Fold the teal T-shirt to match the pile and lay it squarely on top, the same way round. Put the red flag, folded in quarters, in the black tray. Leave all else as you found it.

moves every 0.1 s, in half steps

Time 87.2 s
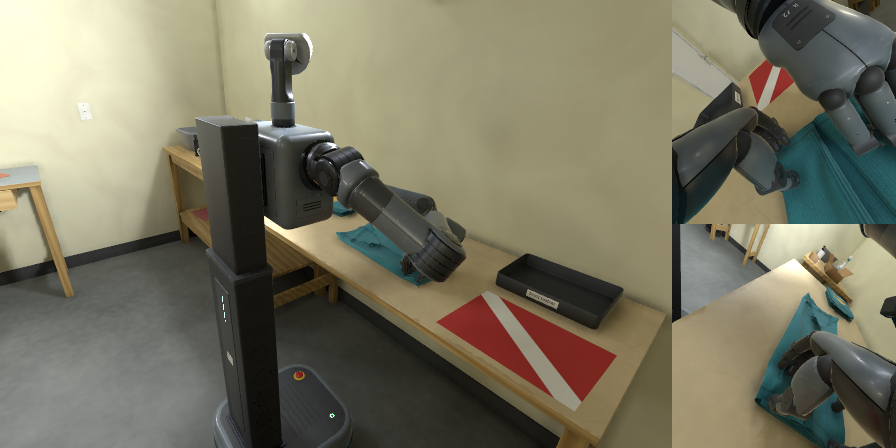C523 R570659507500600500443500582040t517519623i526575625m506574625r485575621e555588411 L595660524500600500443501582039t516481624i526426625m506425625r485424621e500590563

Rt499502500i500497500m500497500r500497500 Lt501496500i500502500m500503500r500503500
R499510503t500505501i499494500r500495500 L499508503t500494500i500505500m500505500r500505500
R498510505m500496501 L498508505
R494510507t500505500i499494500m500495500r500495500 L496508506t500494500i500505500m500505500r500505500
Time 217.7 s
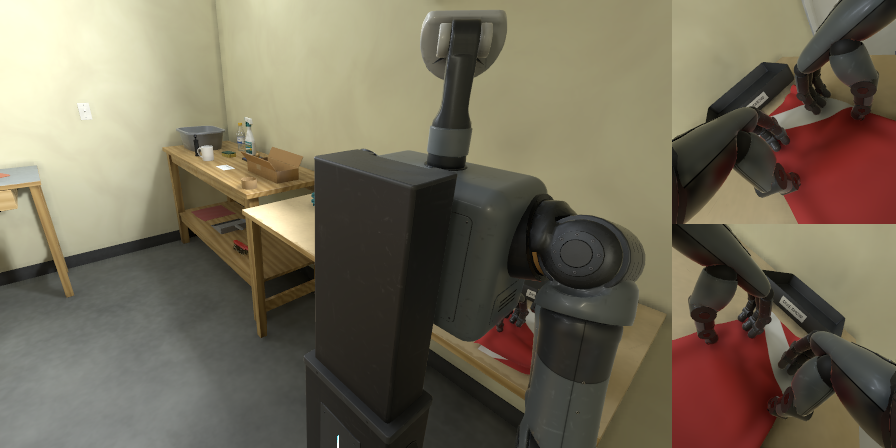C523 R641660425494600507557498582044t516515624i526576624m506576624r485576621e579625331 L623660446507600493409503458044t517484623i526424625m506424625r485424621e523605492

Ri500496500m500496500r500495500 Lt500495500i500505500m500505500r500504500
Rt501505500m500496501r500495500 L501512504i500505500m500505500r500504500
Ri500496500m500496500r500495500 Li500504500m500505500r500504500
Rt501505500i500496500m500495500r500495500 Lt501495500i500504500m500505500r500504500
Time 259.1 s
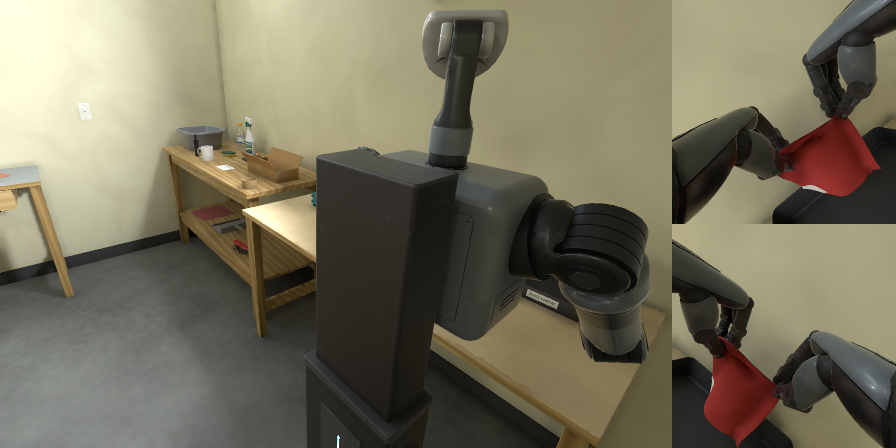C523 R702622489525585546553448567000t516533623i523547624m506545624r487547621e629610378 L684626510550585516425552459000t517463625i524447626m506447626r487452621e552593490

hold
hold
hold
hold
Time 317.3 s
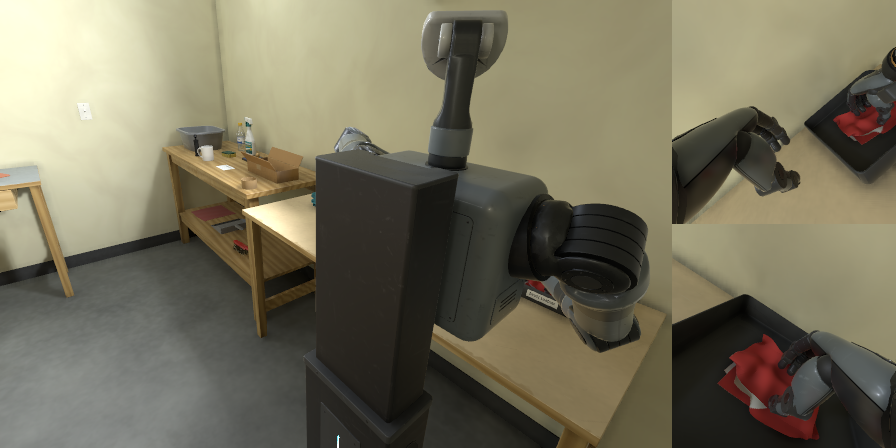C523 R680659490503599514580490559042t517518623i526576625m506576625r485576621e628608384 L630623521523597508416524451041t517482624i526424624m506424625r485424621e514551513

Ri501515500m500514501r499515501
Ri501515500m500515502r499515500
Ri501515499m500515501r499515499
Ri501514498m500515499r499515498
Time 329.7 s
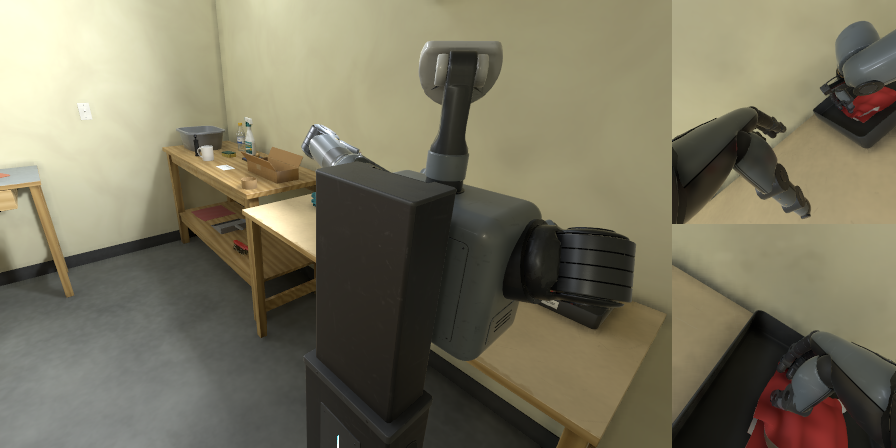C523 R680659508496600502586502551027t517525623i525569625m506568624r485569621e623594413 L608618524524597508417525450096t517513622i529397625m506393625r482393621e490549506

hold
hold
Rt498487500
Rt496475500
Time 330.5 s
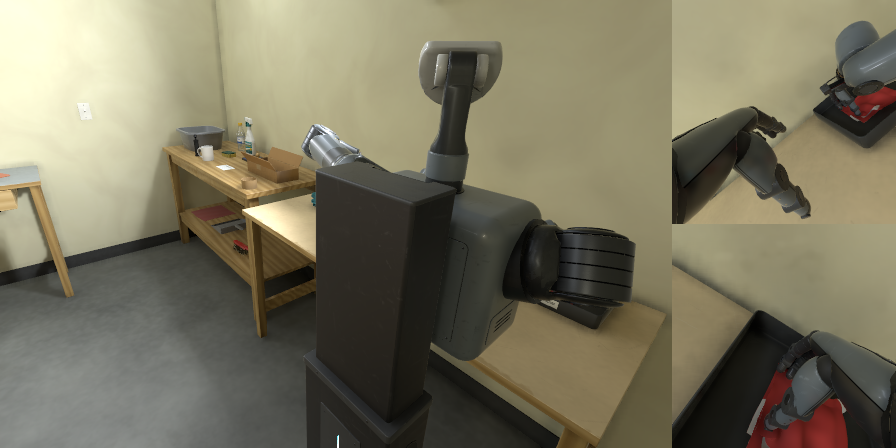C523 R680659508496600502586502551057t512495624i525569625m506568624r485569621e623594413 L608618524524597508417525450096t517513622i529397625m506393625r482393621e490549506

hold
hold
hold
hold
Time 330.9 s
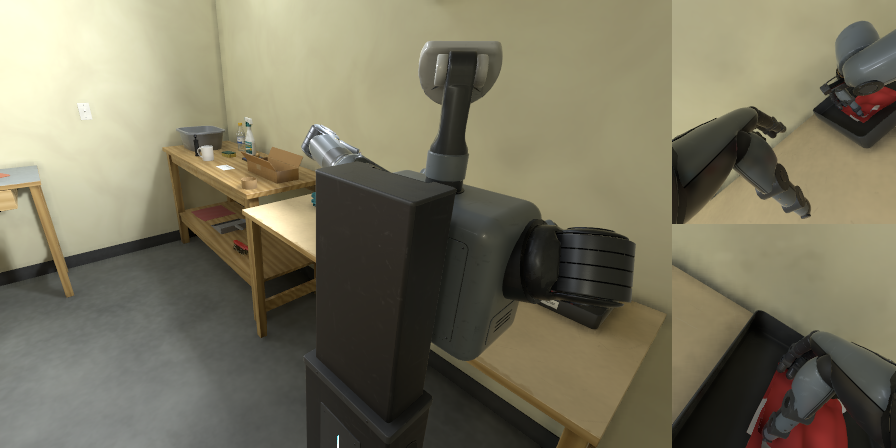C523 R680659508496600502586502551064t511488621i525569625m506568624r485569621e623594413 L608618524524597508417525450096t517513622i529397624m506393625r482393621e490549506

hold
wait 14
R499492498
R499480498
R501466497
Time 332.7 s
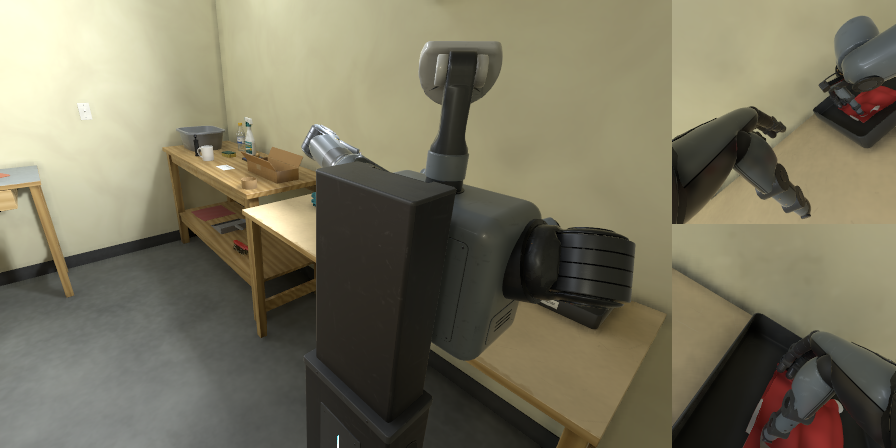C523 R680656507496600502586502551064t511488621i525569625m506569625r485569621e625595411 L608619524524597508417525450096t517513622i529397624m506393625r482393621e490549506

R501456497499500498500
R499454492501498497500
R499456487503496497500
R503458480504494494500
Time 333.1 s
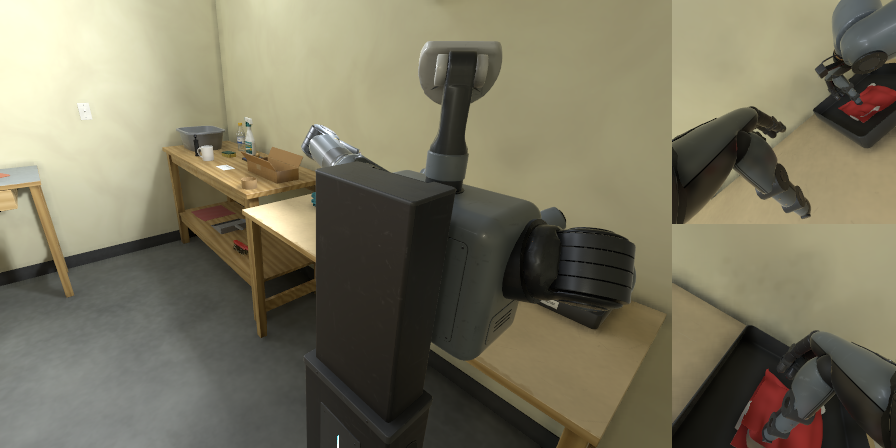C523 R680646506499600503585499553064t511488621i525569625m506569625r485569621e630597406 L608618524524597508417525450096t517513622i529396624m506393625r482393621e490549506

R501462476504494494500
R500468474504494494500
R501472480502494495500
R499480487501496497500e516504481
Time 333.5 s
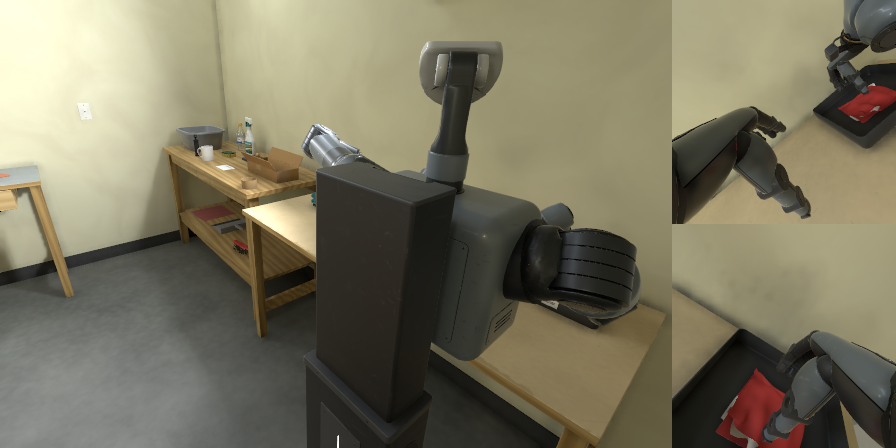C523 R680639501503600506582494556064t511488621i525569625m506569625r485569621e635602397 L608618524524597508417525450096t517513622i529396624m506393625r482393621e490549506

R497486493501498497500e512500487
R499494496
hold
R500500500
hold
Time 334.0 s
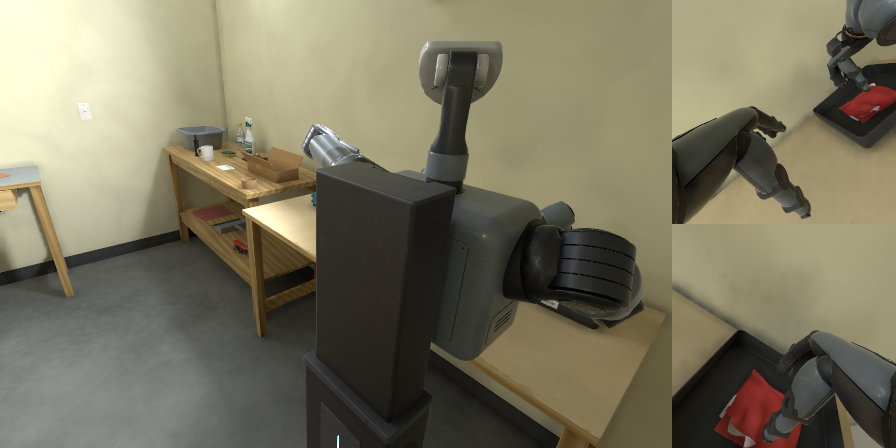C523 R680638500504600506582493557064t511488621i525569625m506569625r485569621e637602395 L608618524524597508417525450096t517513622i529396624m506393625r482393621e490549506

hold
hold
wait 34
R500486483501498497500t506516502i502521500m500521500r499515501
R499470466504496494500t506510502i502526500m500521501r498523500
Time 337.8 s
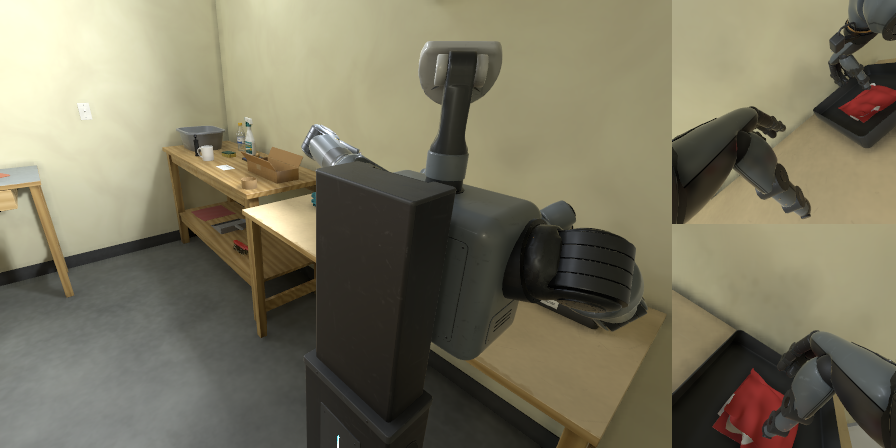C523 R680636498506600507582491557067t514496623i526579626m506579625r485577622e637603394 L608619525524597508417525450096t517513622i529395624m506393625r482393621e490549506

R499456449506494493500t505502501i503527499m500525500r498522501
R498450436505494491500t502489499i502518499m500522499r498520499 L501498497
R497454428503496492500t500489498m500517499r498518499
R494462425504496494500i501507499
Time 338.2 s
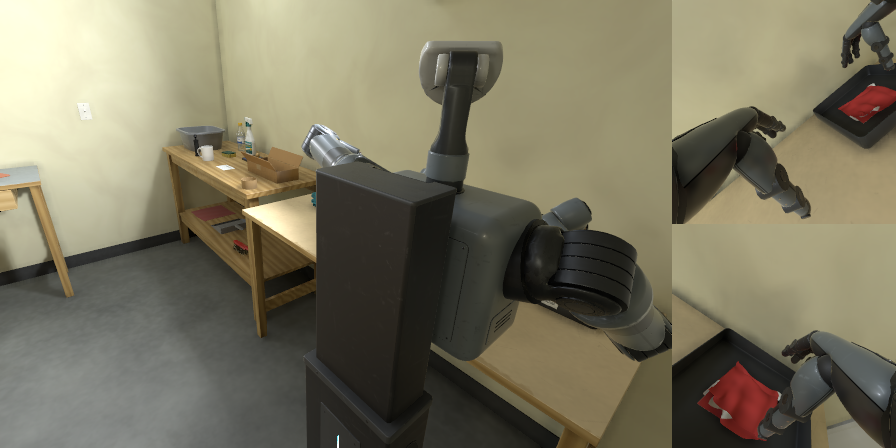C523 R679626484511599512579484560096t517489622i529603624m506605625r482604622e641608379 L608618524524597508417525450096t517513622i529395624m506393625r482393621e490549506

R491470422502496495500 L498500501
R489478416500498496500t500499500r500501500
R488480415502498495500e504514419
R488480415503498497500e502510418
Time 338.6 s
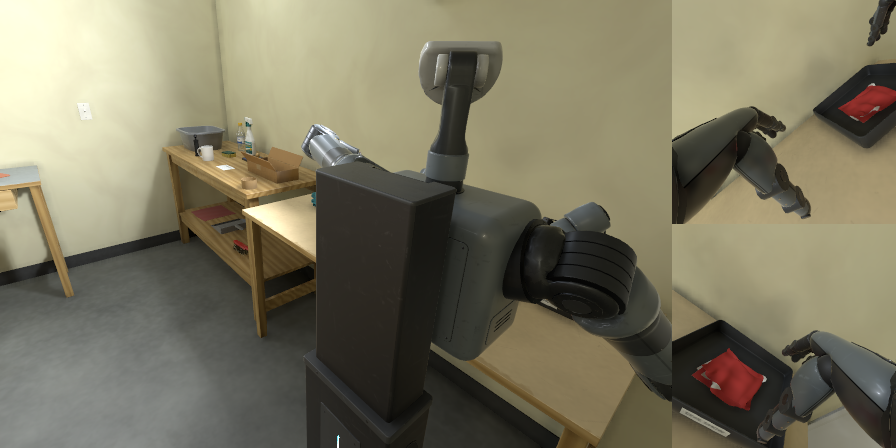C523 R677621468515598514577479561096t516487622i529604624m506607625r482607621e643612362 L608618524524597508417525450096t517513622i529395624m506393625r482393621e490549506

R489482416501498497500e496508420
R488482415500498496500
R488482415500498496500
R489482416501498497500
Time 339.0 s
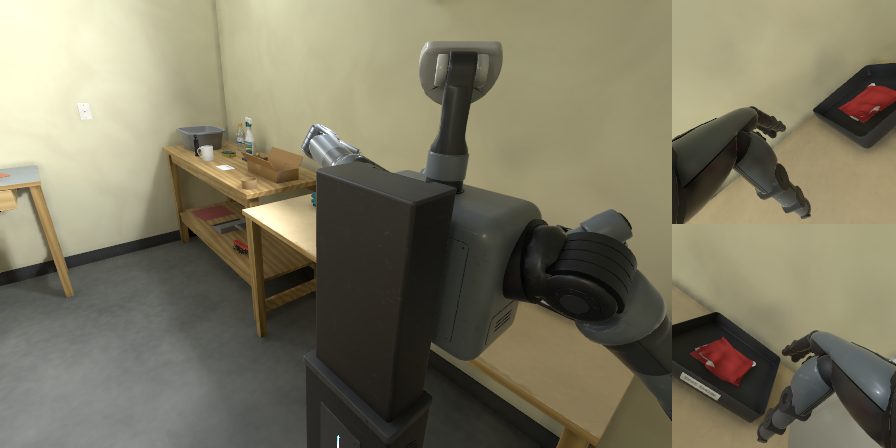C523 R674617450519597516575475562096t517487622i529604624m506607625r482607621e641614344 L608618524524597508417525450096t517513622i529395624m506393625r482393621e490549506

R490484425501498497500
R493486438501498497500
R495490455501498497500
R497494471
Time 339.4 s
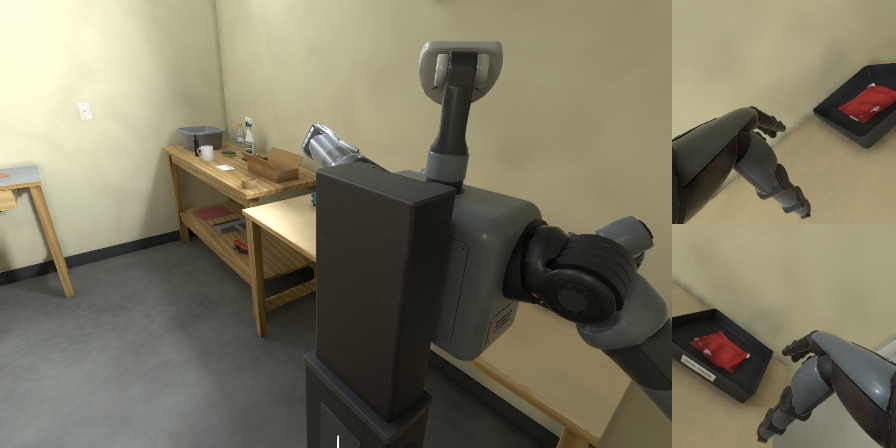C523 R672614436521596518573472563096t517487622i529604624m506607625r482607621e636613330 L608618524524597508417525450096t517513622i529395624m506393625r482393621e490549506

R499498486
hold
hold
hold
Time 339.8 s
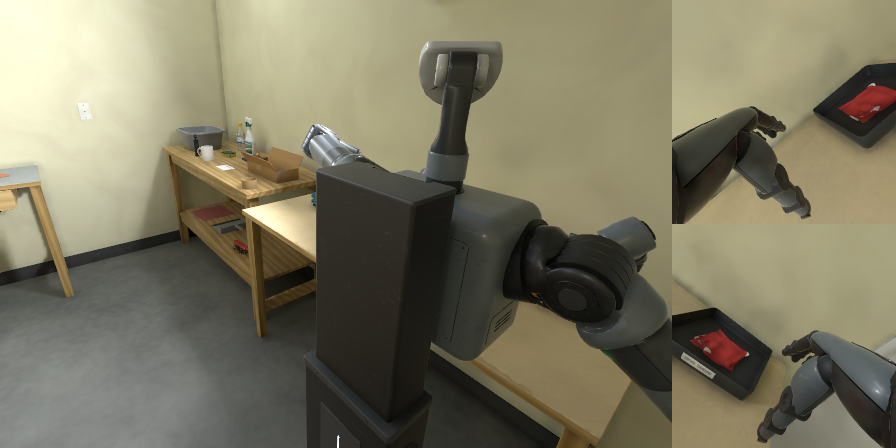C523 R672614434521596518573473563096t517487622i529604624m506607625r482607621e635613328 L608618524524597508417525450096t517513622i529395624m506393625r482393621e490549506

hold
hold
hold
hold
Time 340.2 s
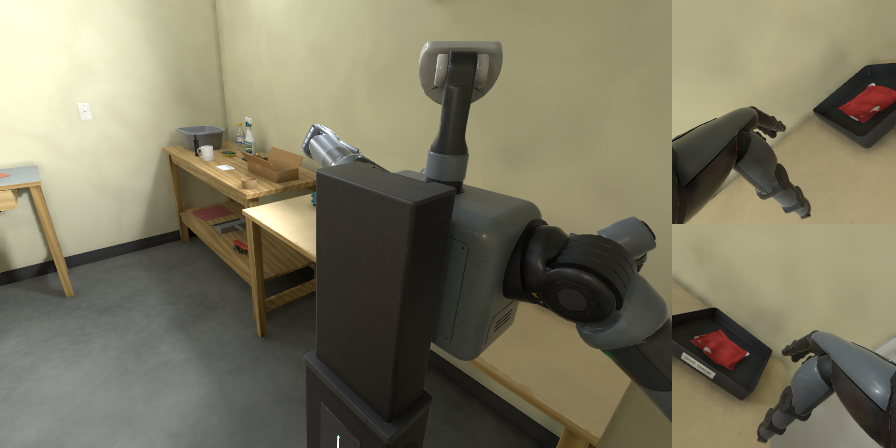C523 R672614434521596518573473563096t517487622i529604624m506607625r482607621e636613328 L608618524524597508417525450096t517513622i529395624m506393625r482393621e490549506

hold
hold
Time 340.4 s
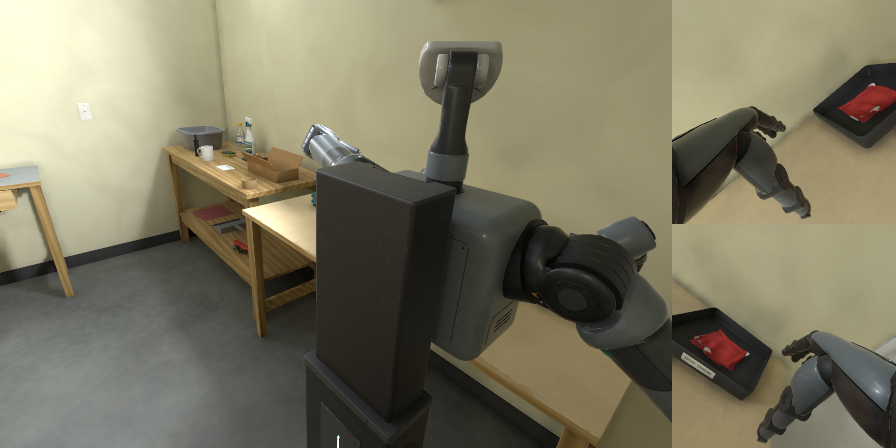C523 R672614434521596518573473563096t517487622i529604624m506607625r482607621e636613328 L608618524524597508417525450096t517513622i529395624m506393625r482393621e490549506

hold
hold
hold
hold
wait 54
done
